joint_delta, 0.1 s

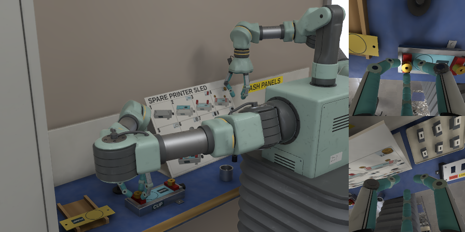R joints 119 32 -110 89 -99 105 -27, 527 -181 220, 0 0 -100, -70 -72 0, 35, tips 0 -25 146, 22 12 147, -22 13 147. L joints 73 83 -74 128 -128 109 -42, 334 404 60, 0 0 -100, 63 -78 0, 33, tips 0 24 147, 21 -12 147, -21 -13 147. Torso joints 347. Base. Camera -637 947 672, 78 -54 -32, -57 -82 -1

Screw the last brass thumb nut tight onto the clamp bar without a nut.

R500500500500500500500499t500500500i500500500m501500499 L490500511500499503913501t500500500i500500500m500500500 B500500500
